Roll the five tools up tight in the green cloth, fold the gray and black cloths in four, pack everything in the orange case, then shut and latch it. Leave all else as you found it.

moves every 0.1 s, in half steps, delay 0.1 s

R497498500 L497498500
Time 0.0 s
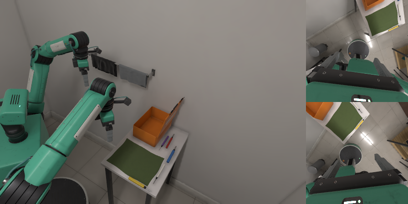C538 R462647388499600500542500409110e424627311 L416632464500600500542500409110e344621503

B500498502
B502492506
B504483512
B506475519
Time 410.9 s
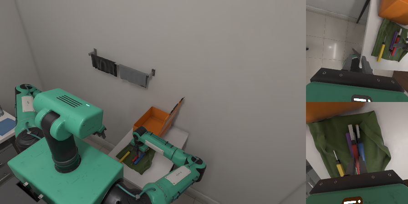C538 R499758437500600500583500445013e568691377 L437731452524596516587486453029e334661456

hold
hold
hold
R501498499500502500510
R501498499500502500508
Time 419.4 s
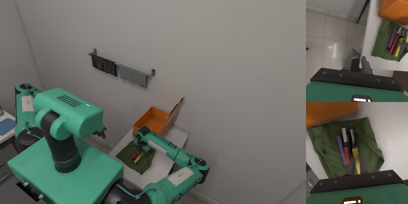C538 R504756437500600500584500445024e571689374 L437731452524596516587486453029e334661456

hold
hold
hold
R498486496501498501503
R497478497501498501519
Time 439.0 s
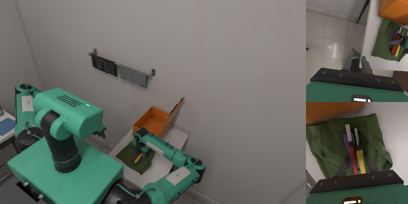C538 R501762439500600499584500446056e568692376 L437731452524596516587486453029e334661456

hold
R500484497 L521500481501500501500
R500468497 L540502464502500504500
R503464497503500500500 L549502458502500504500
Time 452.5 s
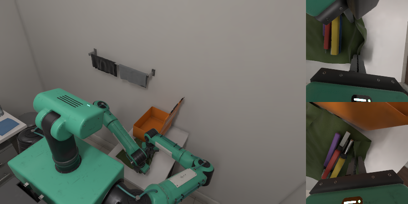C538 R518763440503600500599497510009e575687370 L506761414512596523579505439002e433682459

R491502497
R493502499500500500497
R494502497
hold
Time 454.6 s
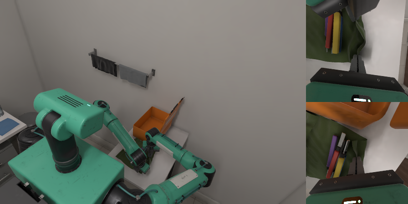C538 R519760439501600500600499495002e576687369 L507758413514596525580504440002e433681459

R508480500499520501500 L499482499503496497500
R510478501500524500500 L497478500503498497500
R510476501500524500500 L496476499503498497500
R510476501500524500500 L496476499
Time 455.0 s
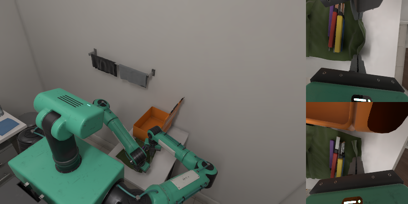C538 R522756439500600500598500479002e577686367 L507754413515595527581504442002e434679460

R510474501500524500500 L497476500501496499500
R507476501500524500500 L496476502503496497500
R497480503500520500500e499488507 L489480503
R487482507501516499500 L482482507500498500500
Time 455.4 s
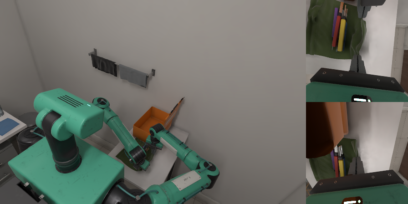C538 R524751440500600499592500462002e578684366 L506749413516595529583503444002e433676460

R482482510500516497500 L480484509
R480484509500516500500 L480484509499498499500
R480484509500516500500 L480482509
R485484507500514500500 L482484507500498500500
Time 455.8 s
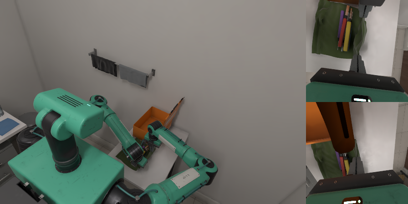C538 R520747442500600500587500451002e577683369 L502745415516595528584502445002e430674462

R490488504500508500500 L489490503
hold
R499500499
hold
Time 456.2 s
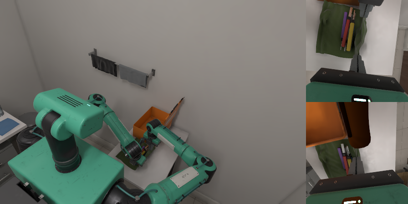C538 R519746443500600499584499446002e576682371 L500744416515595528584503446002e427673464

hold
hold
R486490506497502494500 L487490505497500492500
R475482512493502487500 L475482512491498483500
R469478515491500486500 L468480516490498482500
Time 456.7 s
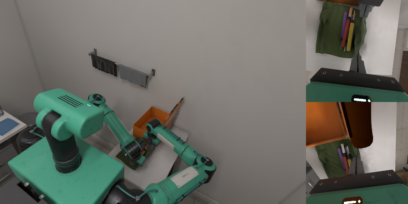C538 R518745444502600499584498446002e574682373 L500743417518594528584500446002e425672465

R469480515491500486500 L469484515488500483500
R476488513493502485500 L476490510488500483500
R482500510491500483500 L480498509490500485500
R482504510490500485500 L480502509490500485500
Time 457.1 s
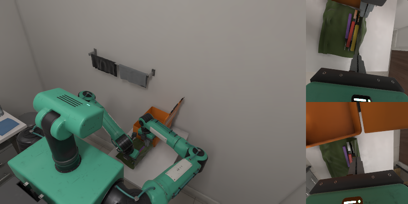C538 R512742447513599492583485446002e566679383 L494740420530593520583484447002e409673469

R479502510490500485500 L480504509490500485500
R480504509491500483500 L482508510491500483500
R483508509491500483500 L483510509491500483500
R485512507490500485500e453494535 L485512507490500485500
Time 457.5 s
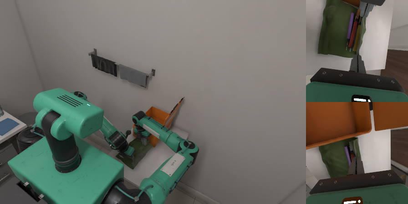C538 R508743450524596484580471448002e557678391 L490741423541590513580471448002e395677471

R485512507490500485500e450486535 L485510507488500483500
R487514507491500483500e447482535 L486514506488500483500
R487516505491500483500e447488532 L487516505490500485500
R487518505490500485500e447490529 L490518504490500485500
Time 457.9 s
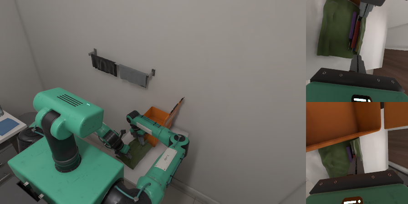C538 R505746452536590477576457451002e546675398 L486744425552585506576457451002e380681469

R490516504491500486500e444490530 L492518503490500485500
R494516503494500492500e459500519 L494518503494500489500
R497518500498500496500e478508509 L494518500
R499520499 L499520499499500499500
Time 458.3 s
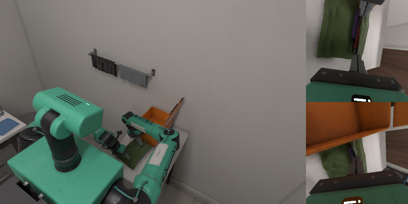C538 R502750454545584471571446454002e536673404 L484748426561579500571446454002e370686467

R497518500500500500500 L500518500
R499516499 L499514499
R500512497 L500512497
R501508496 L501510496
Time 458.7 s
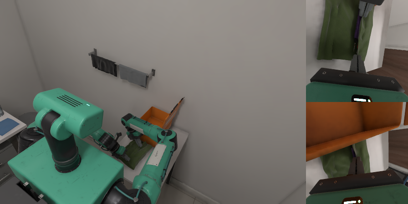C538 R502755454545584470570446454002e534676404 L483753427561579500570445455002e369689466

R504508496 L501508496
hold
L501500499
hold
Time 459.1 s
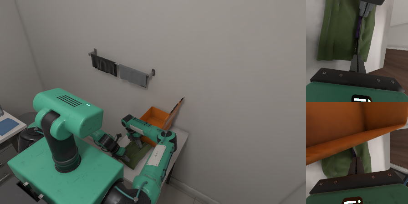C538 R502757454545584470570446454002e534677404 L484755426561579500570445455002e369690466

R500498497
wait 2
R501498496 L501498496
hold
R503498497 L503498497
hold
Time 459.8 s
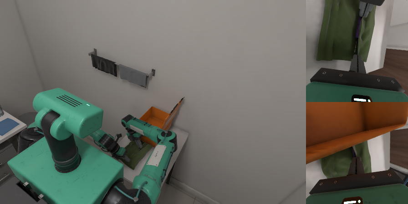C538 R502757453545584470570446454002e534677404 L484755426561579500570445455002e369690466

hold
hold
R499500499 L499502499
R497500500499498499500 L496504499
R496500499 L494506500
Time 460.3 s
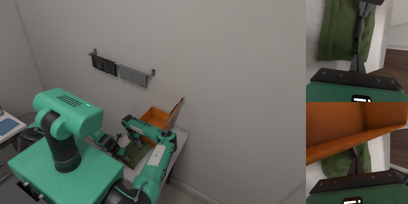C538 R502757454546584470570446454002e534677404 L484755427561579500570445455002e370690466

R496500499 L494504500
R499500499
L500500497
hold
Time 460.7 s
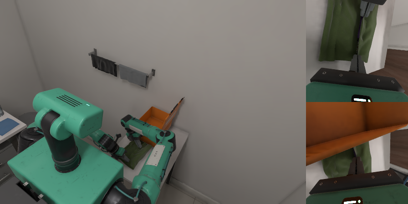C538 R501757454546584470570445455002e533678404 L483756427561579500571445455002e368690465

hold
hold
R496500502500500500512 L496500499500500500512
R492500503 L493500502
L494500500
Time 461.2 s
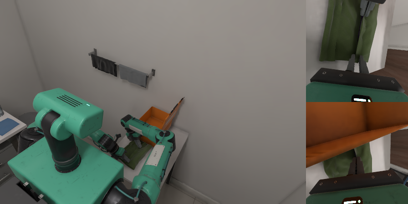C538 R501758455546584470570445455002e532678404 L482756427561579500571445455014e368691465

hold
hold
hold
hold
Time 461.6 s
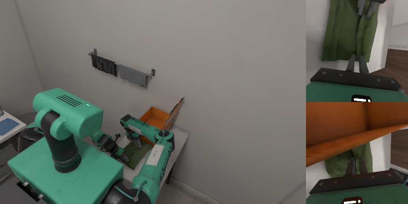C538 R500758455546584470570445455014e531678405 L482757427561579500570445455014e367690465

hold
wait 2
R492494503 L493494504
R483490509501500501503 L485488510501502501503
R479488510 L479486510
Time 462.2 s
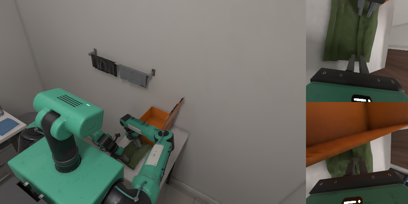C538 R499757456546584470570445455014e530678405 L481756428561579500570445455014e366690465

R479486510503500503504 L480486509501500501500
R480486509507500510500 L482488510504500510500
R483488509513500518500 L482490510510502521500
R485490510515502522500e528494491 L483490509513502524500
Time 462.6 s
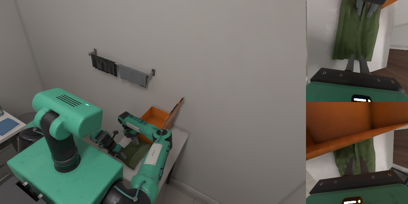C538 R494755458542587474573451453018e528677406 L476753431557582501573451453017e363685465

R483490512516502524503e528494491 L483490509513502524504
R482490510515500522500e532496487 L480490509513502527500
R482490510515500522500 L480490509513502527500
R486498509515500522500 L483498509512502522500
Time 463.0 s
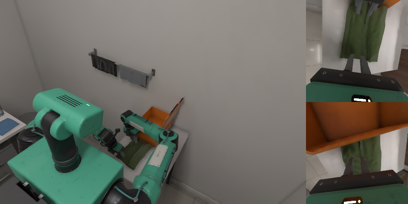C538 R490753461526595484580470448021e536676404 L472751434540591509580470448021e369679469

R487506507513502521500 L487506507510502521500
R487510507512502520500 L487508507510502521500e540482508
R487508507512502520500 L487508507512502522500
R489508506513500518500 L487510505512502522500
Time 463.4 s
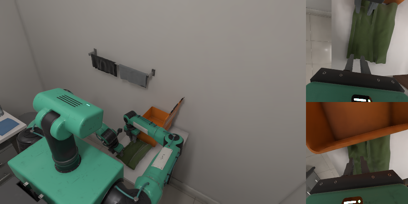C538 R487754464510599493582488445021e542678400 L469753436525595516582488445021e377674471

R492508506513500518500 L489508503510502518500
R494504503509502511500 L493504502506500511500
L497500500
hold
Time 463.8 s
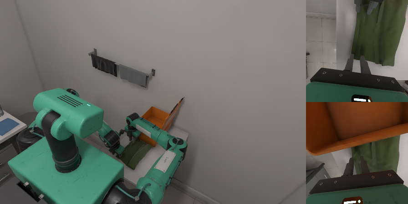C538 R486756465500600500582500443021e546682397 L467754437514597522583500444021e384673471

hold
R500506497 L501506499
R498514496 L501512499
R498516496499498501500 L500516500
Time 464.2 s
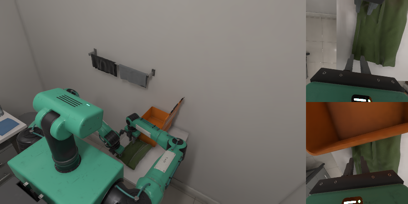C538 R486757465500600500582500443021e546682397 L467755437515597521583500444021e384673471

R497514497 L500516500
R497516497 L500514500
R498516496 L500512500
L500508500
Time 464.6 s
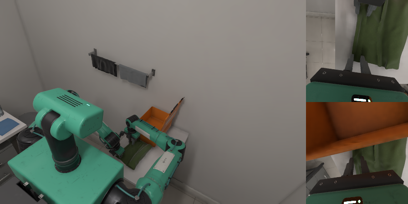C538 R485761465500600500583500444021e545685397 L466759438514597522583500444021e384675471

hold
R501498499
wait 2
R500500497
R500502497 L501502499
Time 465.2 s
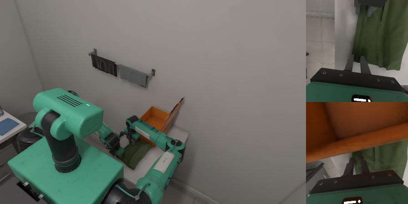C538 R485762465500600500583500444021e545685397 L466760438515597521583500444021e384676471

R500504497
R501504499 L501502499
R501504499 L501504499
R500502497 L501504499
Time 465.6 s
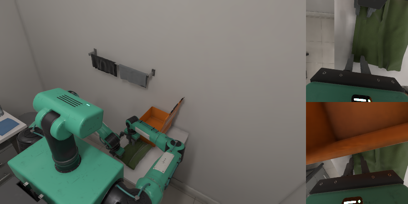C538 R485763465500600500583500444021e545686397 L467761438515597521583500444021e384676471

R500504497 L501502499
L501504499
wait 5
L500502497
R500502497501500501497 L499502499500500500497
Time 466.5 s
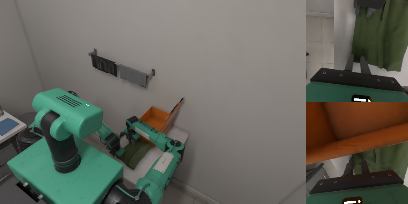C538 R485763465500600500583500444021e544686397 L467761438515597522583500444021e385677471

hold
R500504497
hold
L500504500
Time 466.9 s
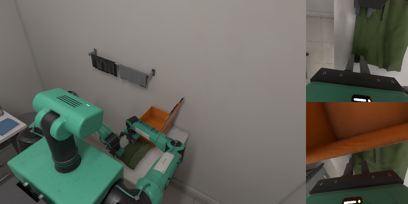C538 R485763465500600500583501444018e545686397 L467761438515597522583500444018e384677471

R500502497
R500502497500500500497 L499504499500500500497
R499504499
L499502499
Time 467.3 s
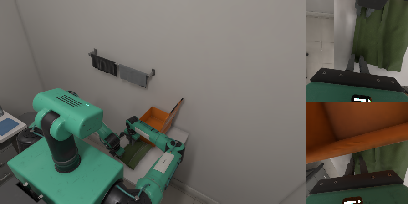C538 R485763465500600500583500444016e545686397 L467761438515597521583500444015e384677471

hold
R500504497500500500497 L500504500500500500497
R500502497500500500497
hold
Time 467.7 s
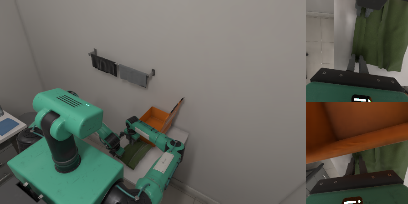C538 R485763465500600500583500444013e544686397 L467761438515597521583500443013e384677471

hold
R499504499500500500497 L499502499501500501497
R499504499500500500497
L499504499
hold
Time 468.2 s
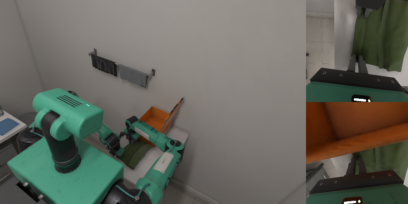C538 R485763465500600500583500444011e544686397 L467761438515596522582500443010e384677471

R501502499501500501497 L499504499500500500497
R499502499 L497504500
R499504499500500500497 L497504500500500500497
hold
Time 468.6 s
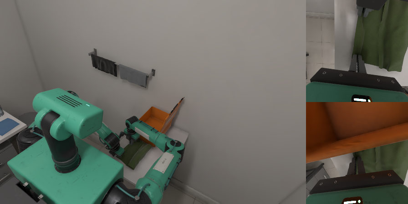C538 R484763465500600500583501444002e544686397 L466761438515596522582500443002e384677471

hold
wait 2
L499504499499500501504
hold
hold
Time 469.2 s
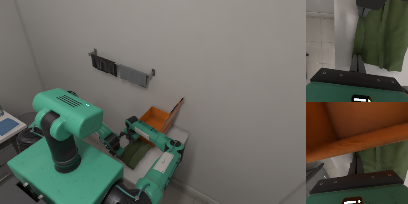C538 R484763465500600500583500444002e544686397 L466761438515597521582500443002e384676471

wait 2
R499494501 L493494502503498500500
R496484502 L487484507504496498500
R493476502500498500500 L487478507506496497500
R493472502 L489474503506498497500
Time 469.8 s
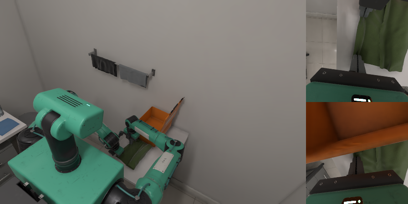C538 R484762466500600500583500444002e544686397 L465760440515596523583500445002e382676471

R499466499 L494468500506500497500
R504462496 L503460497506500497500
R507462493 L506458494506500497500
R510462493 L508458491504500498500
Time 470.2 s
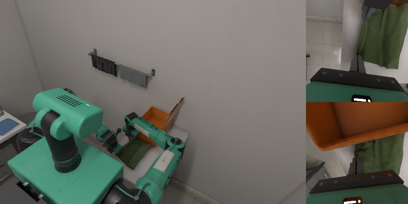C538 R483755466500600500583500445002e544683398 L464753440517595527584500445002e379672471

R513464490 L513464490
R517468485501500501500e522482491 L519468485503500503500
R521470484e527484487 L522470485
R524472484502500504500e528488485 L524472484503500503500
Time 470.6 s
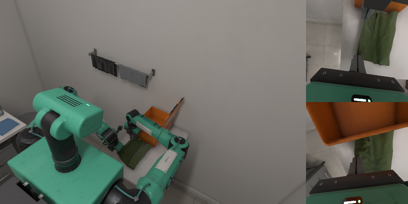C538 R486747464499600501583501445002e549679396 L466745438518594529584501445002e383669472

R525476482504500507500e538490478 L525474480504500507500
R528476480507500510500e545494471 L529476478507500510500
R531476477506500511500e544504465 L532478478507500510500
R531478477506500511500e543504464 L533478477507500510500
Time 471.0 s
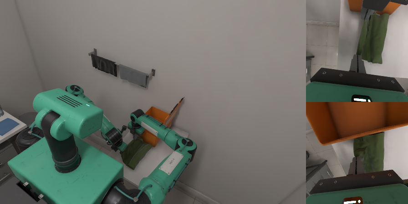C538 R491742461495600504583507445002e557676391 L472739435513594532583507445002e395666472

R531486477507500510500 L533484477509500511500
R532490478507500510500 L533488477509500511500
R533492477506500511500 L535490475506500511500
R532494475506500511500 L535494475506500511500
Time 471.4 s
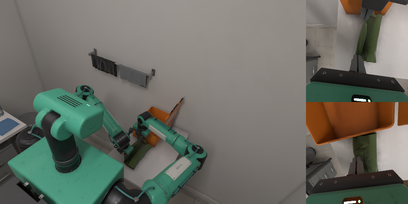C538 R498739456487599509582516445002e567677382 L480736430506592538582517446002e411663470

R531498477507500510500 L531498477507500510500
R528502480509500511500 L529502478507500510500
R526504481506500511500 L528506480507500510500
R526506481506498511500 L528508480507500510500
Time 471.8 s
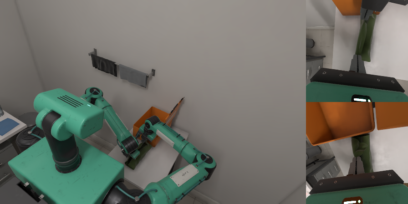C538 R505738451479597515580526447002e576679372 L487735425498591542581526447002e425663465

R525508482507500510500 L526510481507500510500
R524514481507500510500e523512458 L525514480507500510500
R522516483507500510500 L524516481509500511500e554492469
R522516483506500511500 L524516484507500510500e560472463
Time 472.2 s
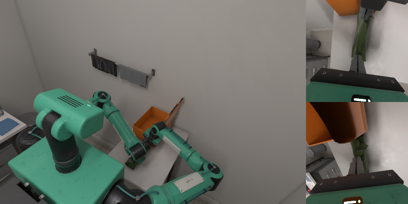C538 R512741447471594519578535448002e582682362 L493738421491588547578536449002e438665459

R519518485506500511500 L519518485507500510500
R515520487509500511500 L515522487507500510500
R514516491509500511500 L514520491507500510500
R513520490507500510500 L513522490507500510500
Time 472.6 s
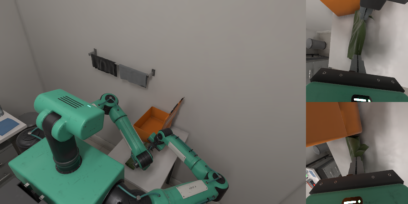C538 R516745444463590524575544451002e586686353 L499742417483584552575545451002e449662452

R508520491507500510500 L510520490507500510500
R506520494507500510500 L507520493507500510500
R504518496507500510500 L506520494506502511500
R504516496506500511500 L504518496504502510500
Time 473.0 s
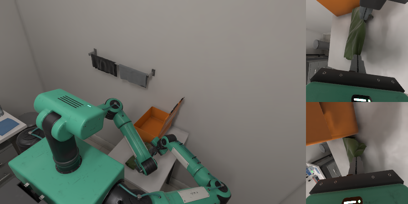C538 R519750442456585529571553453002e587691346 L501747416477579556571553454002e456666446

R500510497 L500510497504500504500
R497504497501500501500 L499502499
hold
hold
